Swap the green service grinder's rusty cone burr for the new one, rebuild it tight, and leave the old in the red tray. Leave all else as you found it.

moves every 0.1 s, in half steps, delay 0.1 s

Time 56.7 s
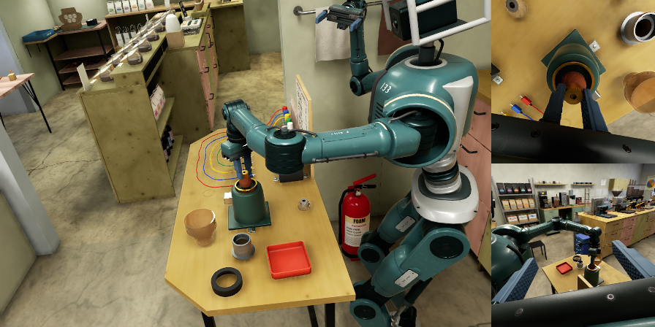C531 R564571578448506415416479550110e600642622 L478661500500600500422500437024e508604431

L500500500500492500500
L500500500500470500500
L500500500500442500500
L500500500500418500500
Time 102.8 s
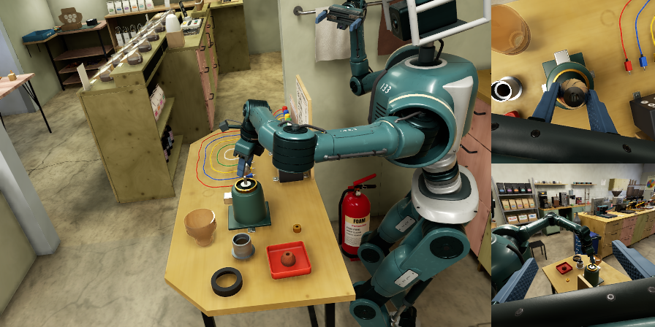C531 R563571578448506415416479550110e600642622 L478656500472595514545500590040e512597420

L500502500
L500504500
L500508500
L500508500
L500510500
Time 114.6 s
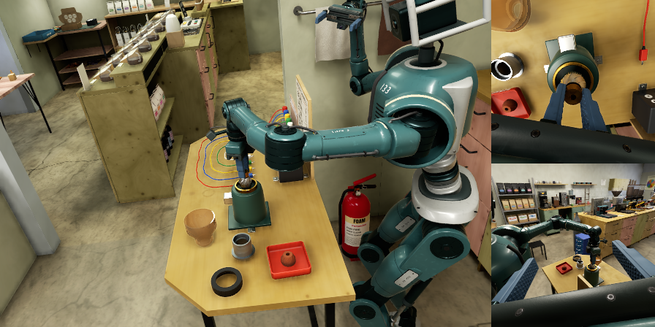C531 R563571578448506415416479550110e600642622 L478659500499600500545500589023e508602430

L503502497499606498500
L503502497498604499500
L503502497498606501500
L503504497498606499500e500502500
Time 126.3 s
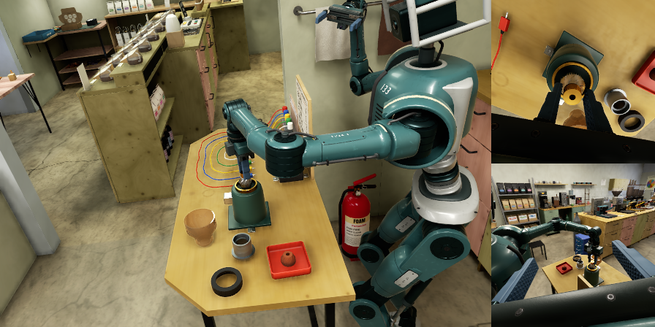C531 R564571578448506415416479550110e600642623 L479660500500600500541500409032e508606430

L500500500500396500500
L500500500500396500500
L500500500500396500500
L500500500500396500500
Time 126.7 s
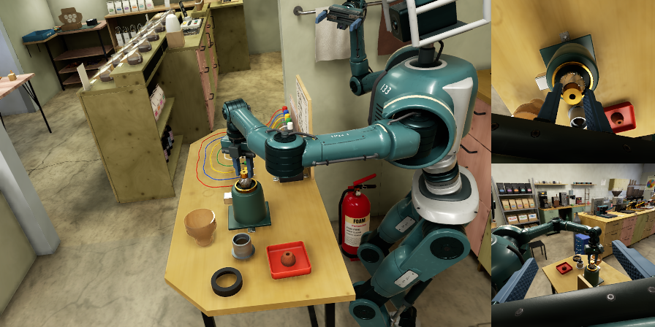C531 R564571578448506415416479550110e600642623 L479660500500600500593500463032e508606430

L500500500501396502500e501490498
L500500500501396502500
L500498500500396500500
L500500500500396500500
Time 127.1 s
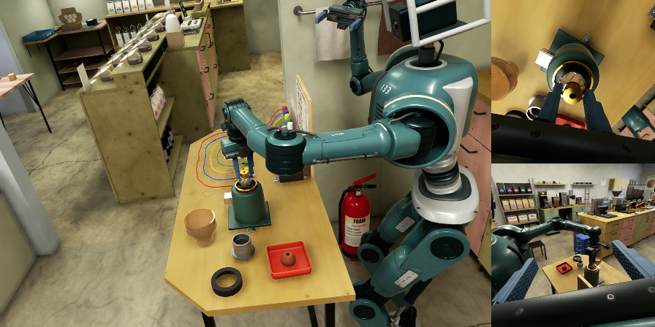C531 R564571578448506415416479550110e600642623 L479660500500600500592500540032e508604430

L500500500500396500500
L500500500500396500500
L500500500500396500500
L500500500501396502500e501492498
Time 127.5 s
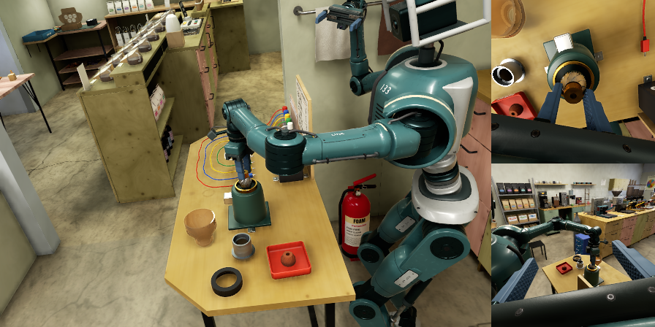C531 R564571578448506415416479550110e600642623 L479660500500600500537500593032e508604430

L500500500501396502500
L500500500500396500500
L500500500499396498500
L500500500500396500500
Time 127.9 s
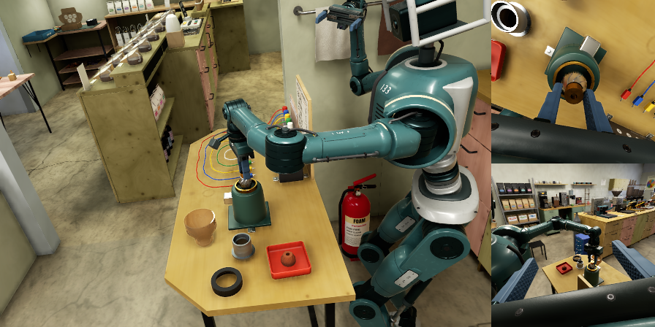C531 R564571578448506415416479550110e600642623 L479660500500600500461500592032e508603430

L500500500500396500500e502488499
L500500500500394500500
L500500500500402500500
L500500500500418500500
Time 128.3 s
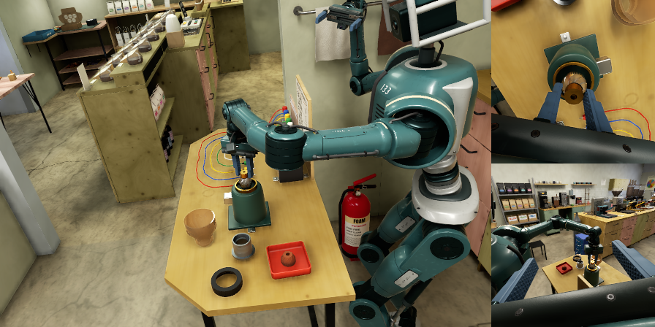C531 R564571578448506415416479550110e600642623 L479660500500600500407500538032e508601430

L500500500500440500500
L500500500500468500500
hold
hold
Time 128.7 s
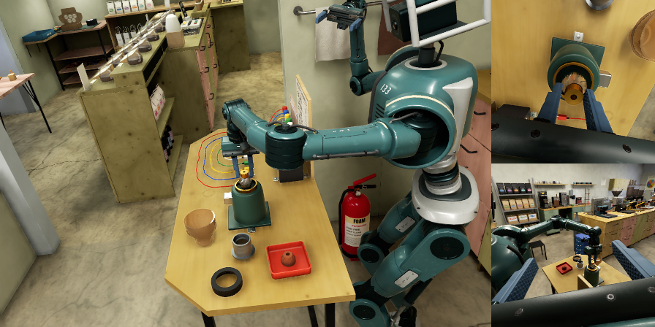C531 R564571578448506415416479550110e600642623 L479660500500600500400500502032e508601430

L500500500500502500468
hold
L500500500500500500500
hold
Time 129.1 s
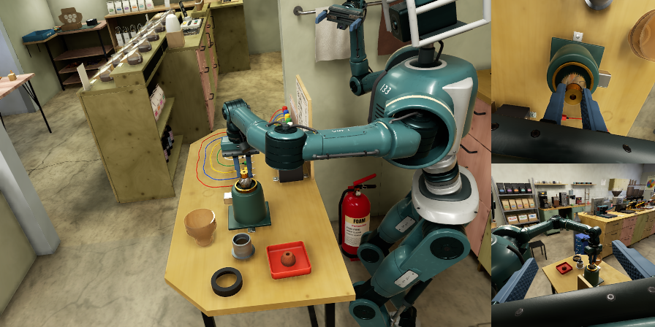C531 R563571578448506415416479550110e600642623 L478660500500600500400500502023e508601430

L502500499500502500500
L502500499500522500500
L502500499500550500500
L502500499500576500500
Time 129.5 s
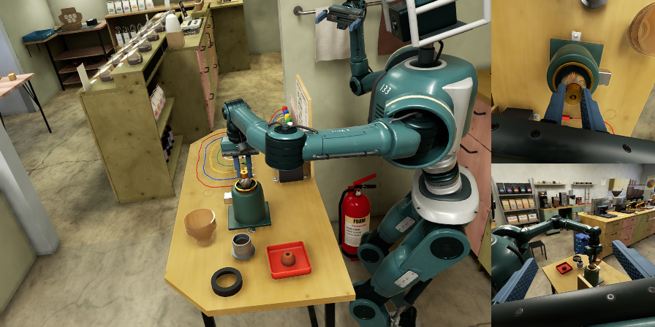C531 R563571578448506415416479550110e600642623 L478660500500600500402500520022e508602430

L502500499500594500500
L502500499500602500500
L502500499500606500500
L502500499498606501500
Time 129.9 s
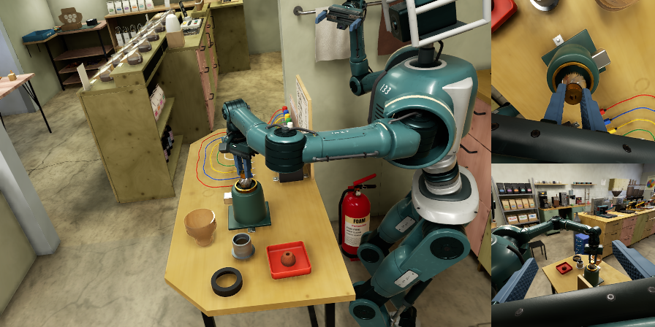C531 R563571578448506415416479550110e600642623 L478660500500600501440499580022e508603430

L504500499498606501500e500500500
L504500499498606501500
L504500499498604501500
L504500499498604501500
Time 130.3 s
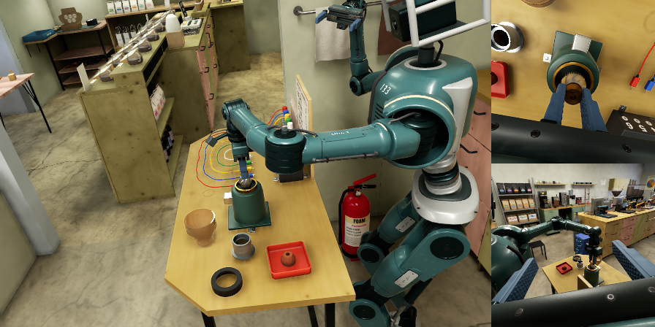C531 R563571578448506415416479550110e600642623 L478660500500600501514499599022e508604430

L504500499498606501500
L504500499498606501500
L503500497498606501500
L503500497498606501500e501496498
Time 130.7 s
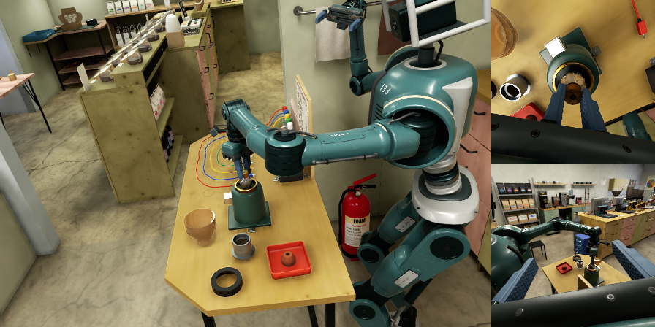C531 R563571578448506415416479550110e600642623 L478660500500600501573500568022e508605430

L503500497498606501500
L503500497498606501500
L503500497498606501500
L501500498498606501500
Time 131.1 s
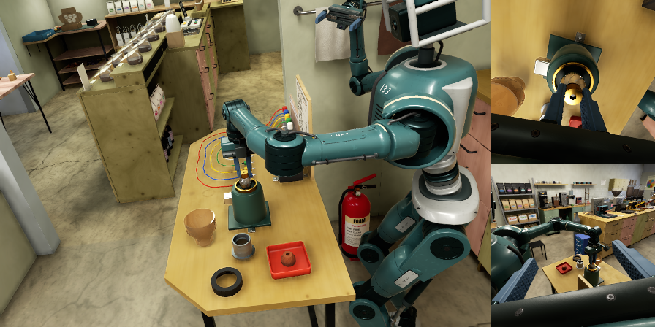C531 R563571578448506415416479550110e600642623 L478660500500600501600500496022e508605430

L501500498498606501500
L501500498500606500500
L501500498500606500500
L501500498500606500500e500496500
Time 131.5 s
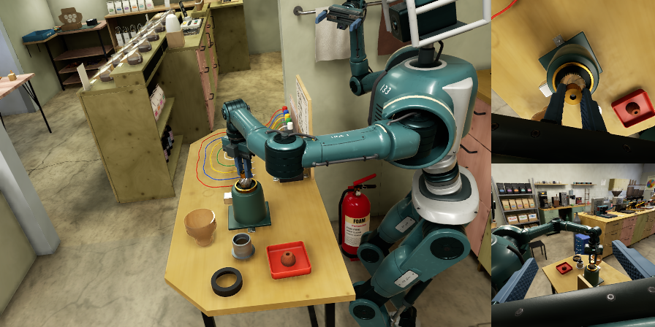C531 R563571578448506415416479550110e600642623 L479660500500600500560500420022e508606430

L501500498500604500500
L501500498500606500500
L501500498500606500500
L501500498500606500500
